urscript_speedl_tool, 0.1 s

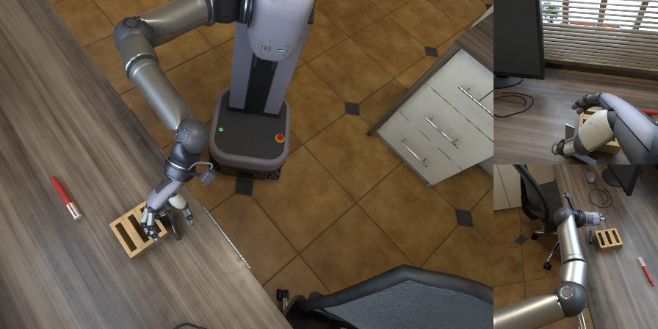R -90 633 124, 27 73 -63, -92 0 -40, 62, tips 13 2 105, 20 75 106, 5 77 105, -8 34 55. Camera 1086, 10 91 40, 99 -11 0

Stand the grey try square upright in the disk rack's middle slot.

speedl(in_tool([-0.041, 0.001, 0.044, 0.00, 0.00, 0.00]), a=5)
rq_move(122)
set_thumb([0.000, 0.043, 0.001])
set_index([-0.001, -0.052, 0.001])
set_middle([0.000, -0.031, 0.001])
set_ring([0.000, 0.000, 0.000])
